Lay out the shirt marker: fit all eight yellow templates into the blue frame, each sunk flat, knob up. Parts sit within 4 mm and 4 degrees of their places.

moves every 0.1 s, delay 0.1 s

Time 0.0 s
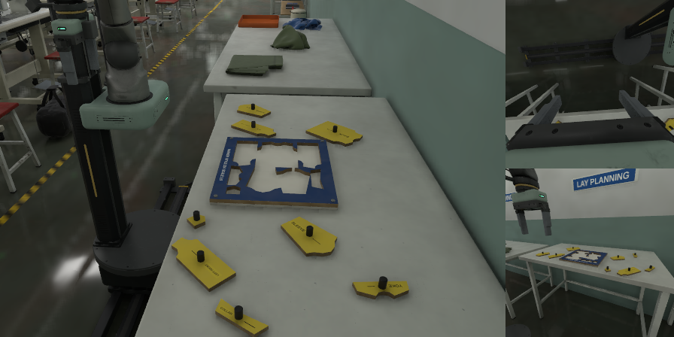C529 R400572486500600500507500600110e391497574

hold
B500495500
B500482500
B500467500
B500455500
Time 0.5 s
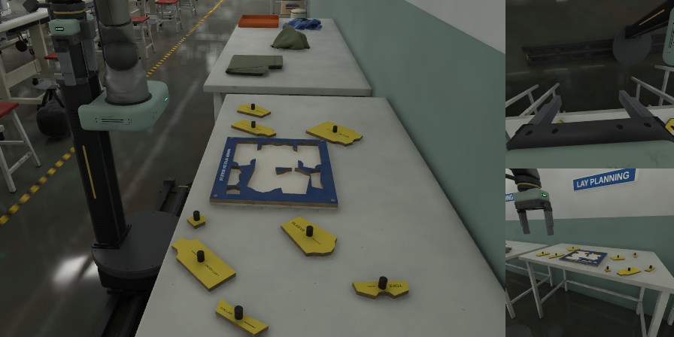C529 R400572479500600500507500600110e391497567

B500450500
B500451500
B500461500
B500476500
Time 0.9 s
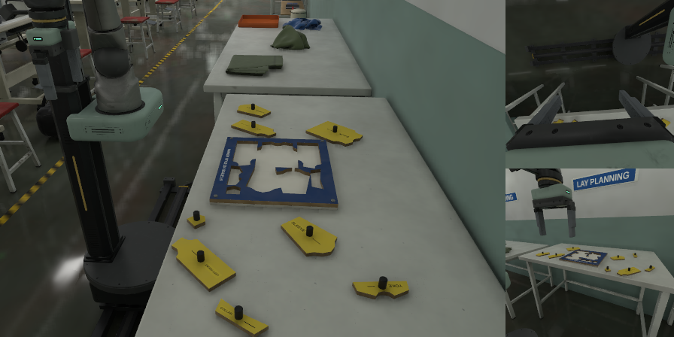C529 R398572457500600500507500600110e389497546

B500492500
hold
hold
hold
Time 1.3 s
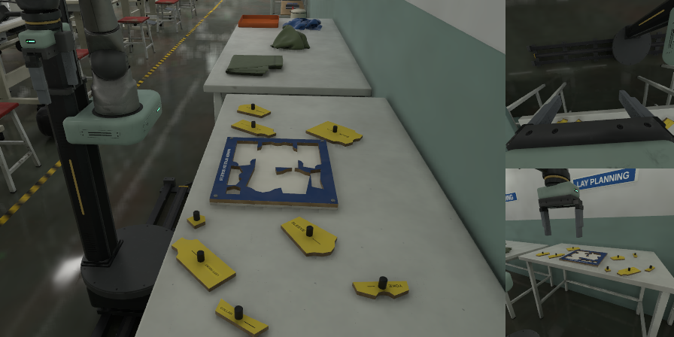C529 R398572456500600500507500600110e389497544

hold
hold
R503501502500500500460
R507504507500500500460
R517508516500500500460
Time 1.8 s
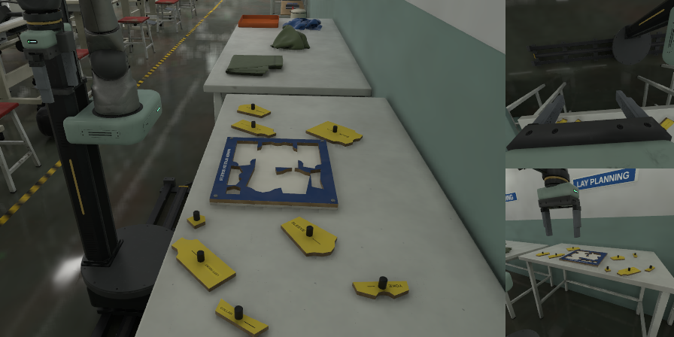C529 R400573457500600500507500600070e389496546

R527513525500500500469
R536517533
R541520538
R543521539
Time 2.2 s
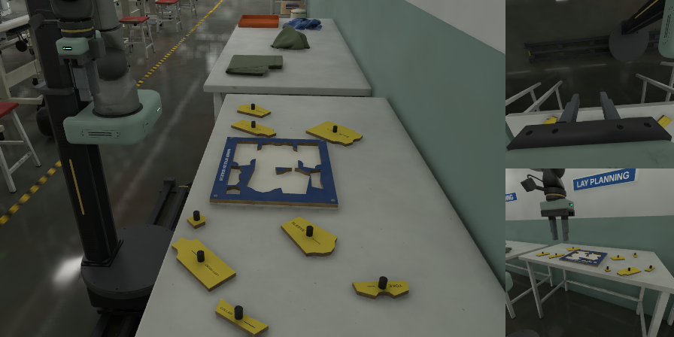C529 R414580471500600500507500600039e391494554

R543521539
R542520539
R543520540
R543521540
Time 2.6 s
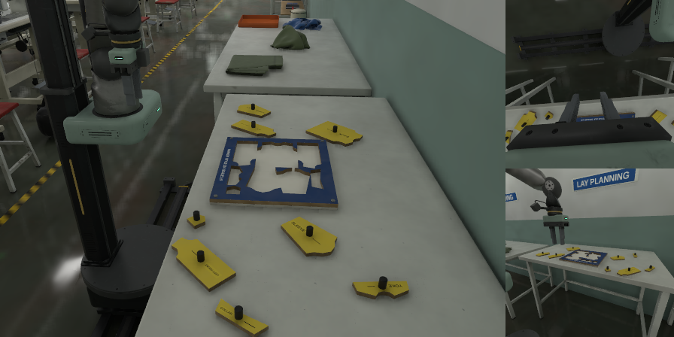C529 R433589488500600500507500600039e393493561

R543521539
R543521539
R543521540
R543521540
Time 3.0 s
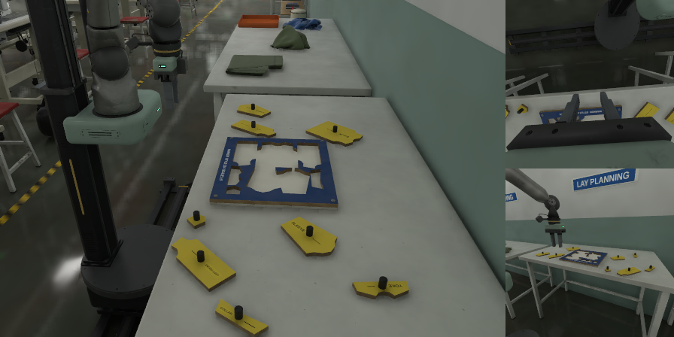C529 R452598506500600500507500600039e397493561

R542521539
R542521539
R543520539
R543520539
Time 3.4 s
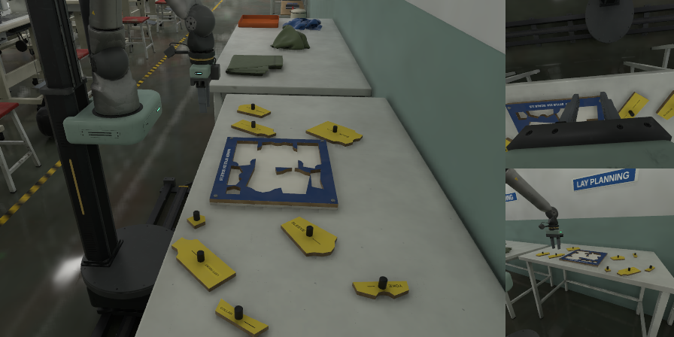C529 R470608524500600500507500600039e406495558

R543521540
R543522540e532512489
R542521538
R537520534
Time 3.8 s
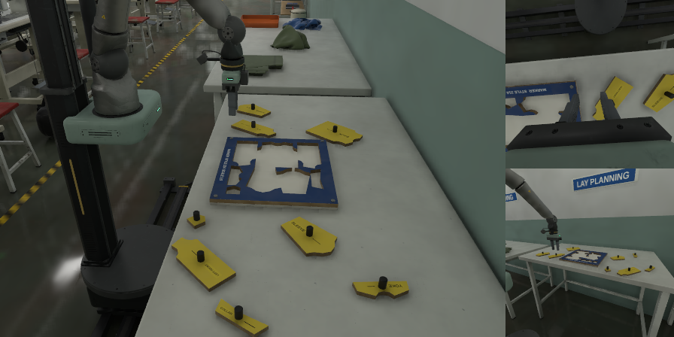C529 R489617541500600500507500600039e420501554

R531517529
R520512518
R510506508
R503502503
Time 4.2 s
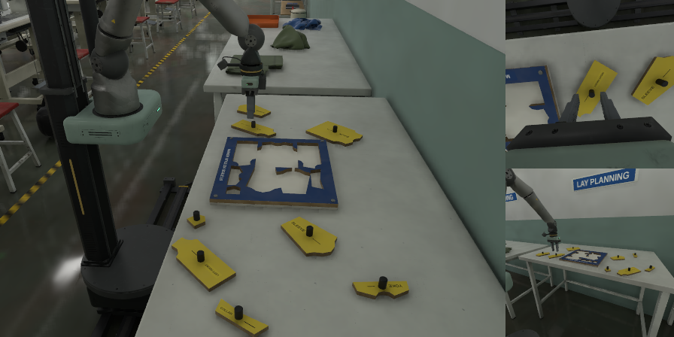C529 R498623550500600500507500600039e430505554

hold
hold
hold
R501505500
R503511500
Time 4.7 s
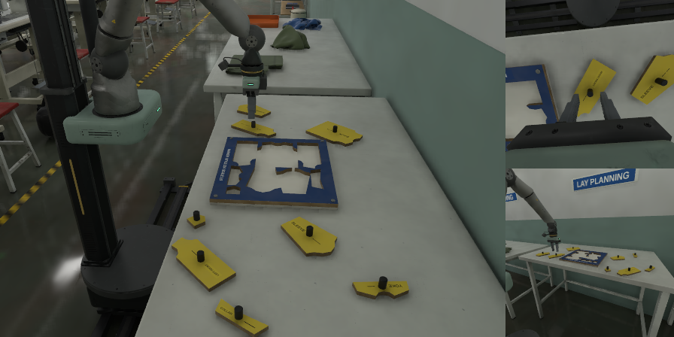C529 R498623550500600500507500600039e430506554

R503516500
R502516501
R501514501
R500511500
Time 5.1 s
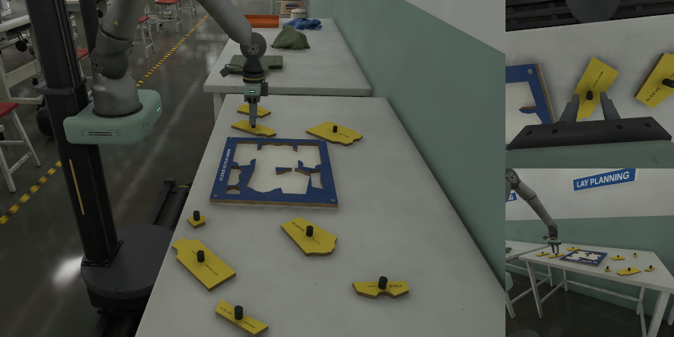C529 R499629551500600500507500600039e435508553

R500507499
R500504500
hold
hold
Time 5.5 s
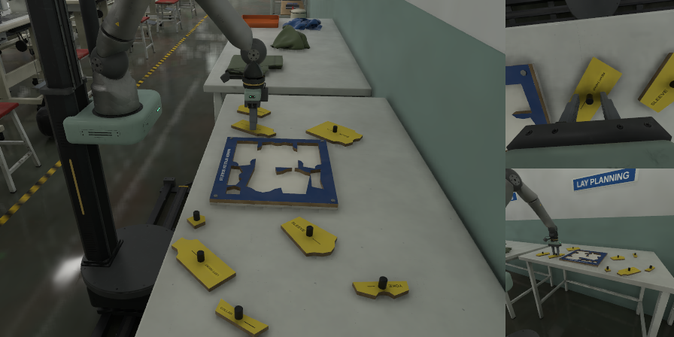C529 R500632551500600500507500600039e436509553

R500500500500500500461
hold
hold
hold
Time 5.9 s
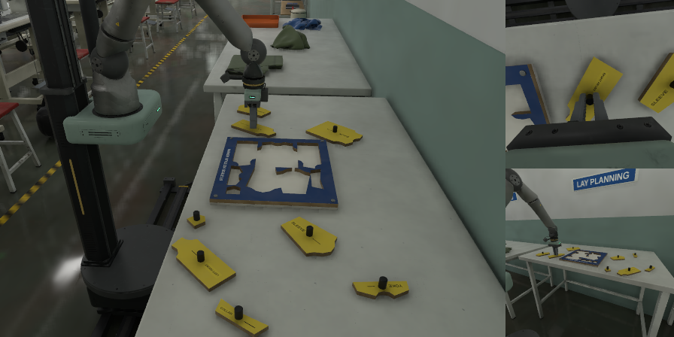C529 R500632551500600500507500600013e436509553

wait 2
R500494500
R500487499
R500479498
R503474496500502500500
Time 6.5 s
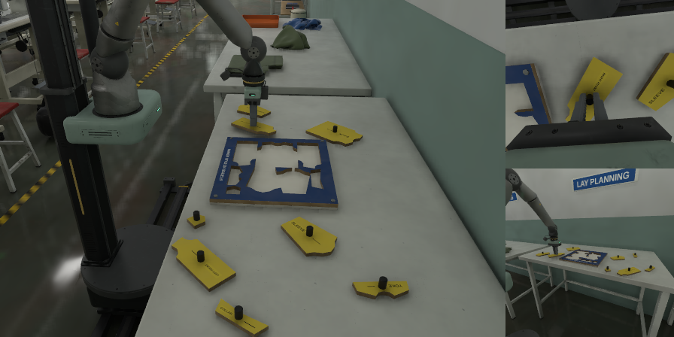C529 R499629550500600500507500600013e433507553

R510477487500508500500
R517484477500513500500
R525492466500519500500
R531497459500523500500
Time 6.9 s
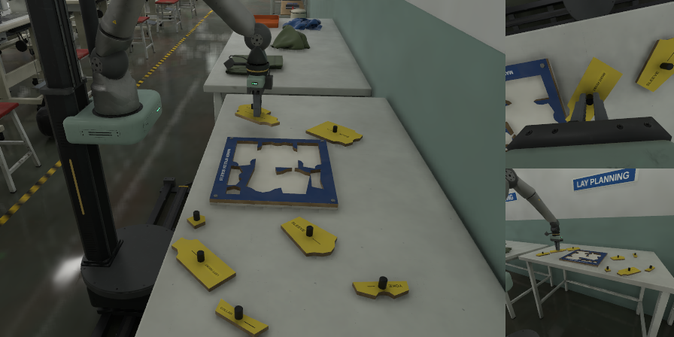C529 R505620543500600500522500598013e434508552

R535501456500525500500
R535501454500525500500
R534500454500525500500
R534500454499526499500
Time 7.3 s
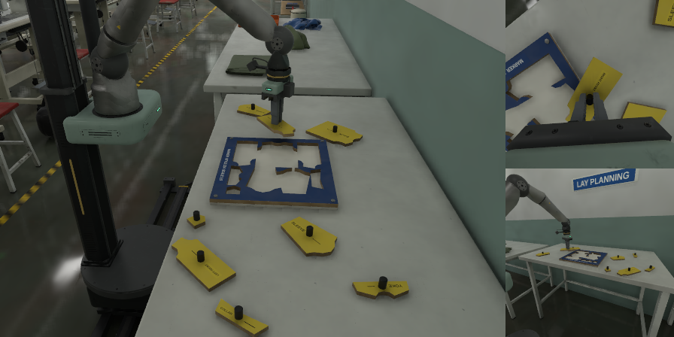C529 R520620524499600501556500583013e446520545

R534500456499525499500
R531501460500523500500
R524503468500517500500
R517505478499512499500
